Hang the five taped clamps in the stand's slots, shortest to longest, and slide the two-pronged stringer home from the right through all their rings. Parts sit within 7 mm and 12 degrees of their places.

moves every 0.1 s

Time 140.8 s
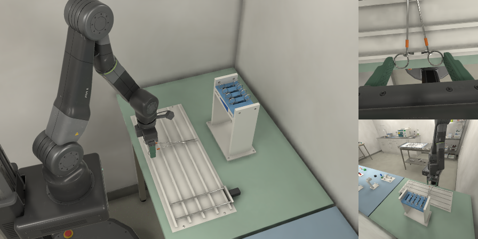C546 R471774478500600500534500406088e438629467

R516452505
R522453507
R525455507500499500500
R524455504500495499500
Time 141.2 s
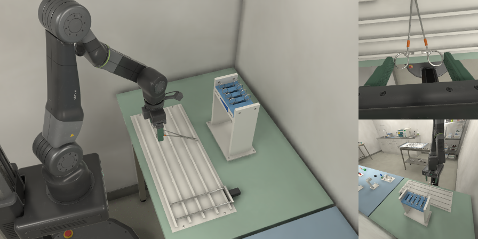C546 R478756480500600500534500406088e428623454

R521454501499491498500
R517457498498487497500
R514461497498483496500
R512463497498482496500
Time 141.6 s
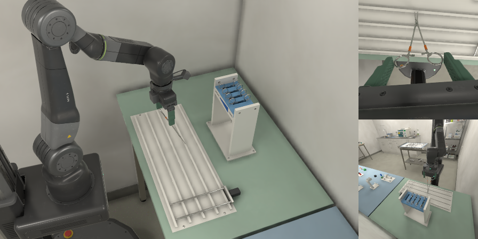C546 R488734480504600499552497415088e421620446

R512463496498482496500
R512463496498482497500
R512463496498483497500
R512463496498483496500
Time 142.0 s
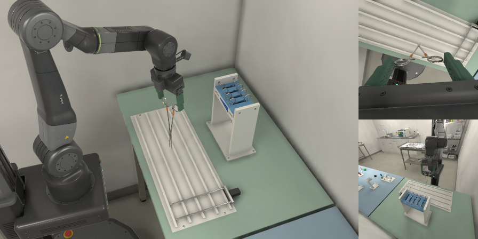C546 R493718479510599498573491432088e415619440

R511462496498482496500
R511463496498482496500
R513463496498483496500
R514464496498483497500
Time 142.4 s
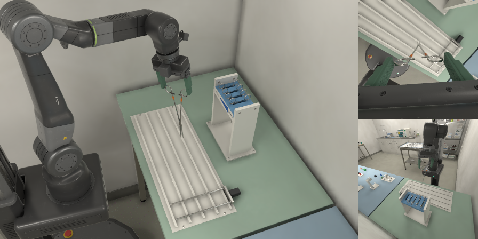C546 R498701477516599498588485454088e411618436

R516464497498482497500
R519465497498482496500
R521467498498483496500
R524470499498483496500
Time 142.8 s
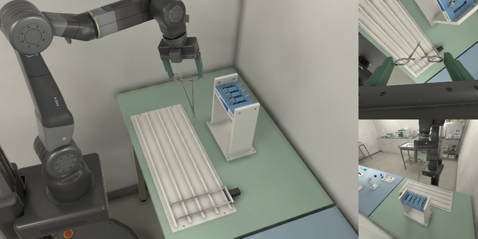C546 R505688476521598500595480477088e412618436

R527473500498482496500
R531476501498482496500
R533479501498482496500
R535484503498482496500
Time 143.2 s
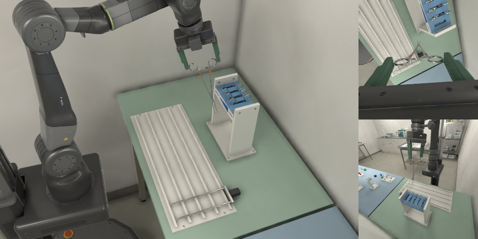C546 R520675477526596504596474507088e419619440

R537489504498483496500
R538493505498485497500
R536496505499488497500
R527499503499493498500
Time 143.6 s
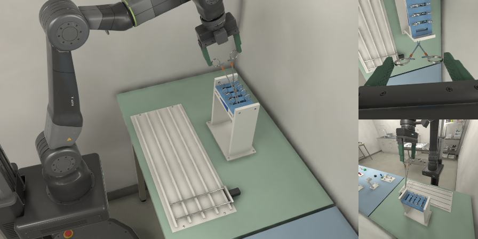C546 R535672479529596508591470528088e432622446

R516500502500497499500
R507499501
hold
hold
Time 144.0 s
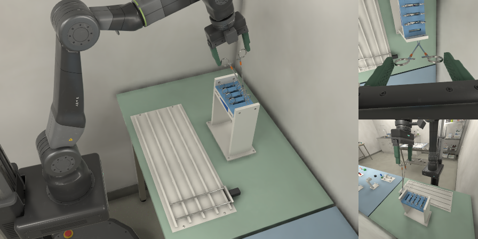C546 R541672480529595509590469532088e436624448

hold
hold
hold
R497501505502499500500
R496503508505498501500
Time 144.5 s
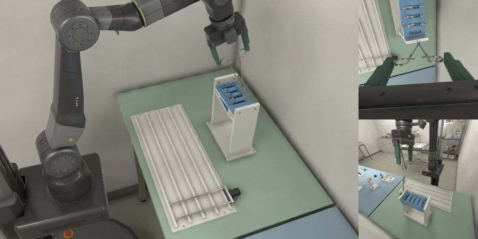C546 R541673482529595511589469532088e436624448

R497510503507498502500
R500517496508498503500
R503520495505498502500
R505521498502499501500
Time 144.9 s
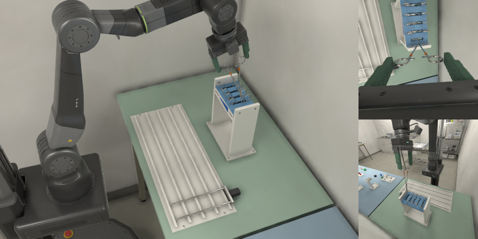C546 R542680481525595520590469532088e437624446

R509523502500500503500
R513525504498500505500
R519531506497500508500
R522536508496500511500
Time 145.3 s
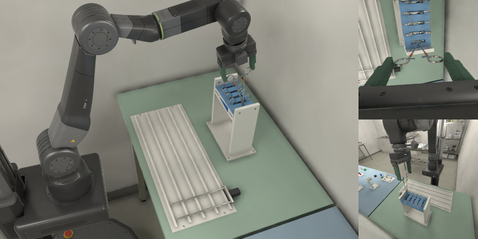C546 R548691483518597518592477533088e447629450

R521540507496500512500
R517541506496500512500
R510543503497500510500
R505544501498500507500
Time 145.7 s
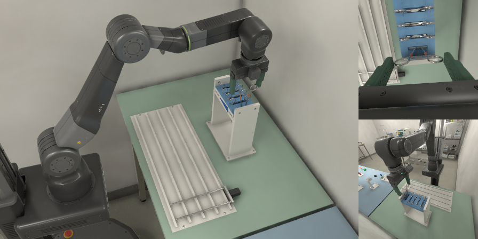C546 R556713486499599511594497534088e466641458

R501541500499500504500
R499535500499500501500
R499524499
R499513499500500500512
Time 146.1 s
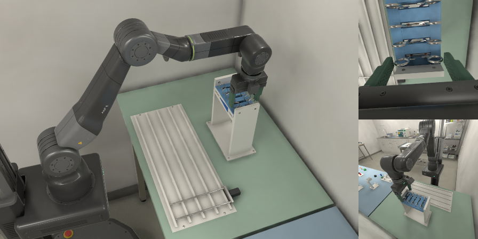C546 R556726486496599510594500534088e470645460

R499505499
hold
hold
hold
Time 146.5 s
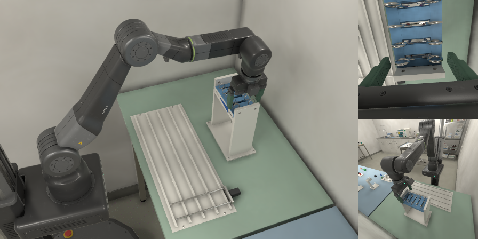C546 R556727486496599510594500534100e471645460

hold
R499493499
R498486497
R496479486500503500500
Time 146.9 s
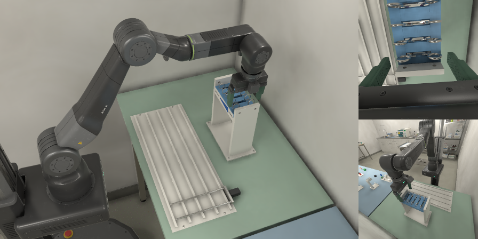C546 R556723485496599510594500534100e470644459

R493478473499507500500
R491485466499512500500
R491495466499516501460
R492501467499518501460
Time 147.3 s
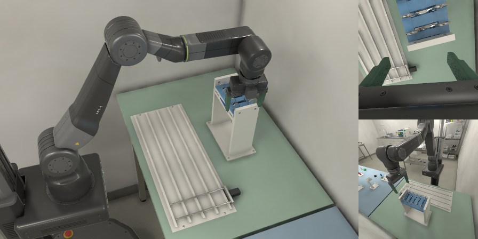C546 R553718471497600510599501514100e465639453

R493504468499519500460
R492505468498519501500
R492507469498519501469
R493511470499519501500
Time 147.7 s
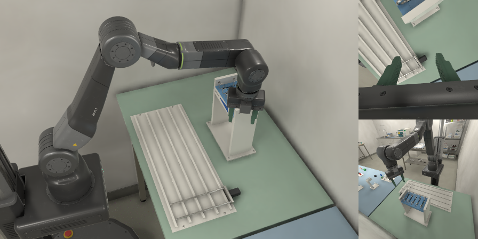C546 R551721459499600508599502488060e462636447

R494514471499518500500
R495518473498518500500
R495520476498519501500
R496523479498519501500
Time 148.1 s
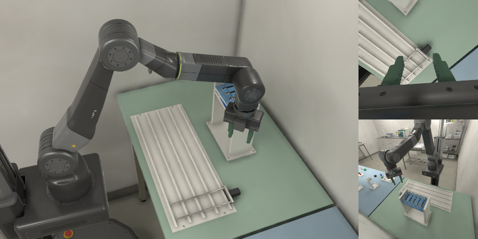C546 R549730446500600506590502457050e462635443

R497525481499518500500
R498527483499518500500
R498529485498519501500
R498530487498519501500
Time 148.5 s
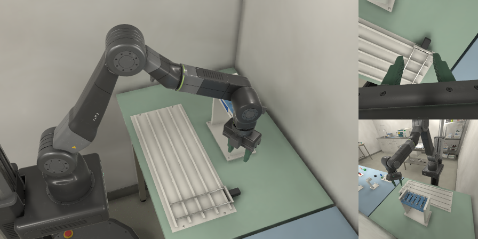C546 R548743439501600504574502433050e466638441

R498530489499518500500
R499530490499518500500
R498530491498519501500
R499531492498519501500
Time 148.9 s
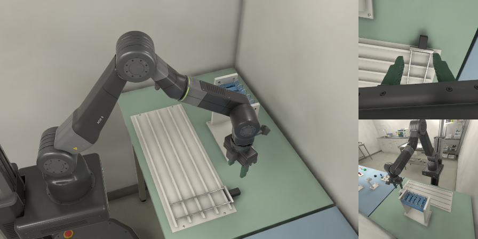C546 R548755435500600502555501417050e472642440

R499532492499518500500
R498535493499515500500
R498537495499511500500
R499530498
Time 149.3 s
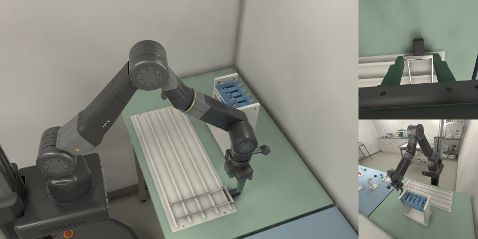C546 R548772431500600500534500406050e480649440

R499519499
R499508500
hold
hold
hold
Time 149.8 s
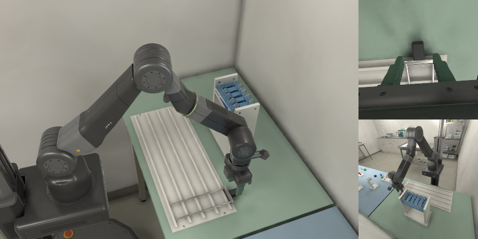C546 R548776431500600500534500406050e483652440

hold
R499499501
hold
R499499501
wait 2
R499505500500501500495
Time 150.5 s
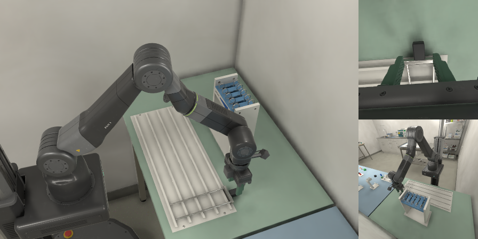C546 R548776432500600500534500406050e483652440

R498512499
R499520499500500500500
R499523499
R499519499
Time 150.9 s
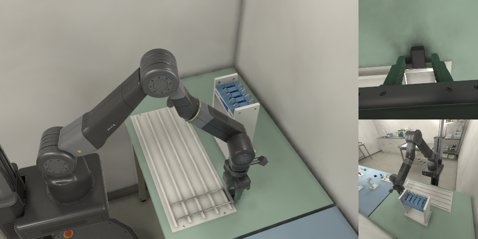C546 R548785431500600500534500406045e487656441

R499511500
hold
R499500500
R499499500500500500460
R499499500500500500460
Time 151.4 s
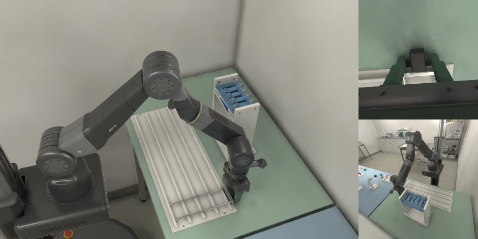C546 R548787431500600500534500406045e488658441

R500499500500500500460
R500499500500500500460
hold
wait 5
R499493501
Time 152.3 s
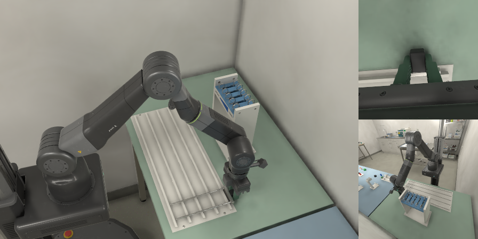C546 R548787431500600500534500406023e488658441

R499486500
R500475499500503500500
R502467498500507500500
R504467497500512500500
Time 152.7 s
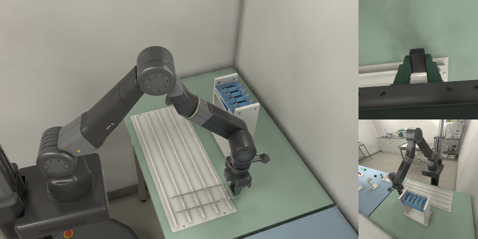C546 R549779431500600500530500405023e484653440

R505474496500516500500
R507478495500518500500
R508479495500518500500
R508480494500518500500
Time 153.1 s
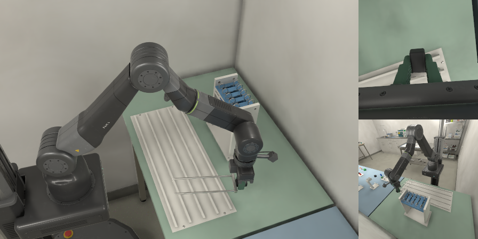C546 R552767429500600500503500400023e481650438

R509481493500518500500
R510482492500518500500
R511482493500518500500
R511482493500517500500
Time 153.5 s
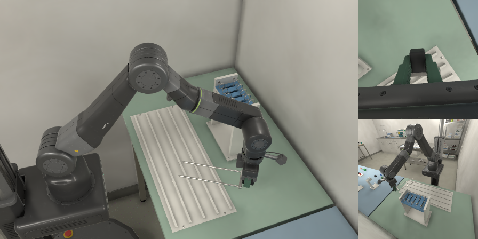C546 R557759426500600500475500403023e480649437

R511482492500517500500
R511482492500518500500
R511482493500518500500
R511482493500518500500
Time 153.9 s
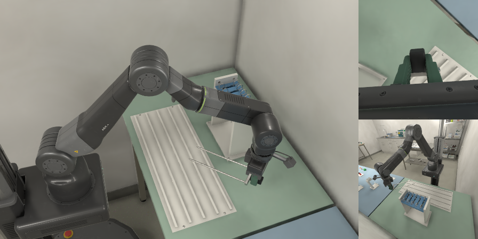C546 R562752422500600500450500413023e481650435

R511482493500518500500
R511482493500518500500
R511482493500517500500
R511481494500517500500
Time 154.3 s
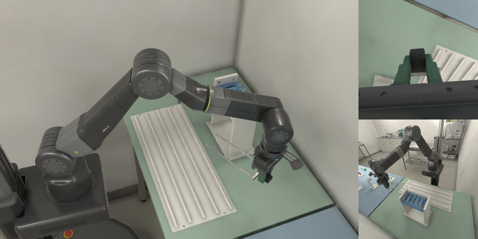C546 R568744419500600500428500430023e483651433

R511481495500518500500
R512482497500518500500
R513483500500517500500
R514482503500516500500
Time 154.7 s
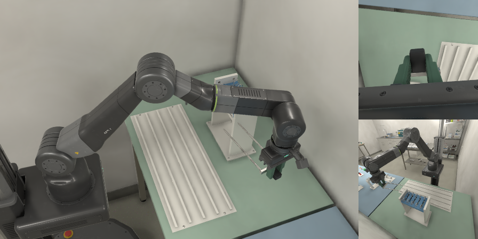C546 R574737418500600500412500452023e485654433

R514483506500514500500
R512486507500509500500
R509490507500504500500
R504494504
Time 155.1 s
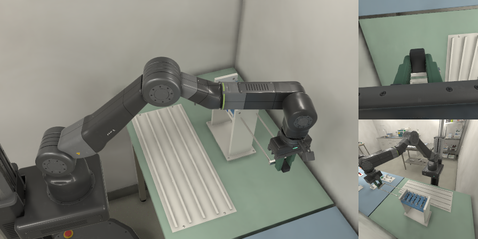C546 R580731420500600500406500466023e489658434

hold
hold
hold
R497499504
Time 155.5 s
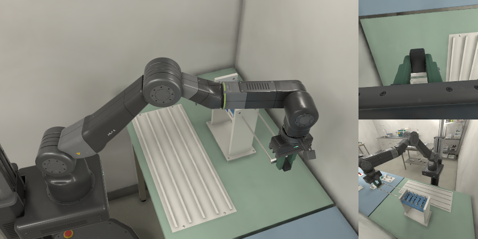C546 R580731420500600500406500466023e489658434

R496499507
R496498509
R496498510
R496499511
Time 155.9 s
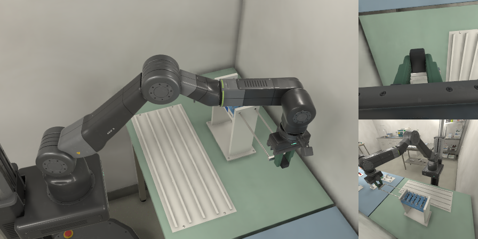C546 R579731424500600500406500466023e488657436

R495499512
R494498514
R493498517
R490499524
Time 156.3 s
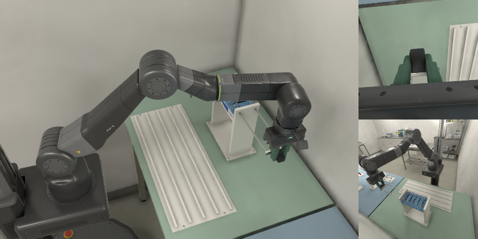C546 R577731430500600500406500466023e486655438

R488499530
R487498533
R487498534501500500500
R488499534
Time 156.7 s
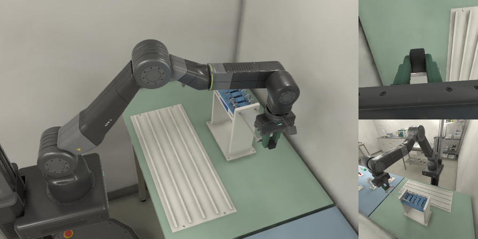C546 R572730442500600500406500466023e481651445

R488499534
R487498534
R487498533
R489499529
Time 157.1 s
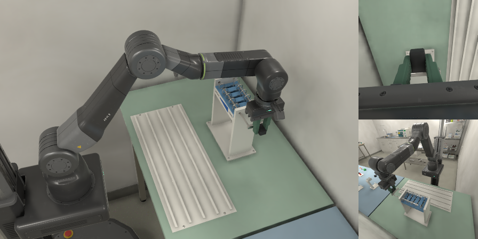C546 R566731459500600500406500466023e477648451

R491499523
R493499516
R495498510
R497499508
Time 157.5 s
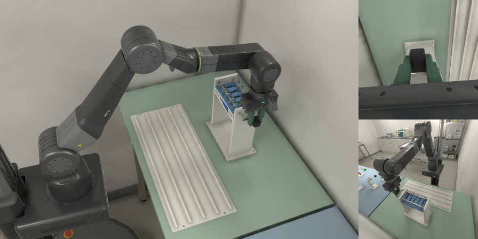C546 R564731466500600500406500466023e475647454

R497499507
R496499507
R496499508
R496499508
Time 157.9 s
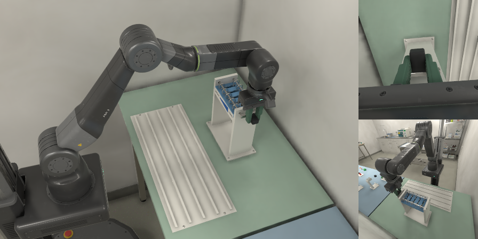C546 R562731469500600500406500466023e474647456

R497498507
R497498505
R498499503
hold
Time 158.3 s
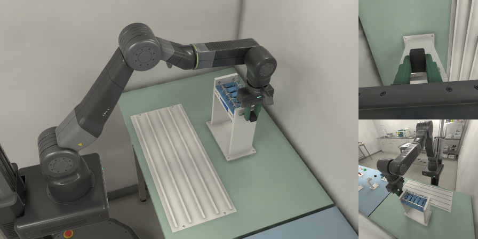C546 R561731472500600500406500466023e473646457

R499499501
hold
hold
R499499501500500500527
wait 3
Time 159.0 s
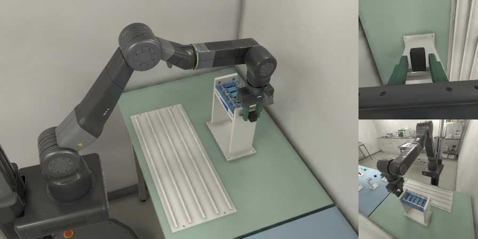C546 R561730472500600500406500466035e473647457

hold
hold
R498497499500500500530
R498492499
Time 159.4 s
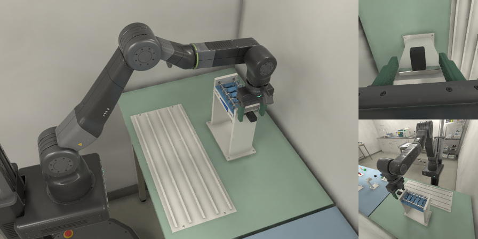C546 R561730472500600500406500466080e473646457

R498483498
R497472497
R494464492
R488460485
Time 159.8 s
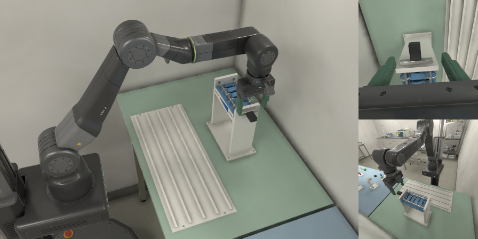C546 R560717470500600500406500466080e470643455

R485462481
R484467480
R487476484500500500500
R491484490
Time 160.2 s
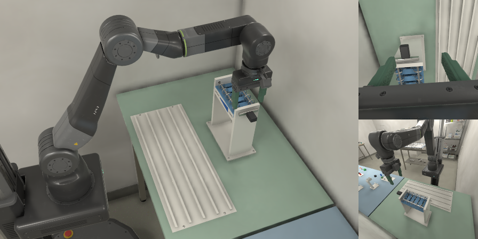C546 R554705463500600500406500466080e463637450

R495491494
hold
hold
hold
